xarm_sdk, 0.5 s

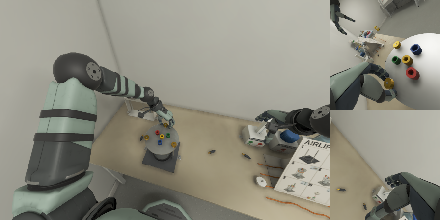R 455 -248 361, 1 0 -100, 100 0 1, 81, tips 13 -10 103, 18 89 104, 3 90 105, -11 90 102. L 496 123 194, 1 0 -100, 4 100 0, 34, tips 13 -16 105, 20 -63 105, 5 -63 105, -8 -34 56. Base. Camera 131 21 717, 65 19 -73, 28 -96 0
right.set_servo_cartesian([455.1, -248.2, 360.6, 179.4, -0.2, 90.0])
right.set_gripper_position(850)
right.move_thumb(12.5, -10.4, 103.3)
right.move_index(17.7, 89.0, 104.3)
right.move_middle(3.3, 89.6, 105.3)
right.move_ring(-10.5, 89.9, 102.2)
left.set_servo_cartesian([495.7, 122.8, 193.7, 179.8, 0.3, 177.7])
left.set_gripper_position(359)
left.move_thumb(12.7, -15.9, 104.6)
left.move_index(19.8, -62.5, 105.2)
left.move_middle(5.1, -62.6, 104.9)
left.move_ring(-8.3, -33.8, 55.8)
base.move(0.0, 0.0, 0.0)

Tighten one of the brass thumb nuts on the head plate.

right.set_servo_cartesian([455.2, -248.2, 360.6, 179.4, -0.1, 90.0])
left.set_servo_cartesian([495.7, 123.1, 195.0, 179.8, 0.3, 177.7])
left.set_gripper_position(120)
left.move_thumb(12.8, -27.1, 104.6)
left.move_index(19.8, -52.7, 105.2)
left.move_middle(5.1, -52.8, 104.9)
left.move_ring(-8.3, -34.0, 56.0)
base.move(0.0, -0.1, 0.0)
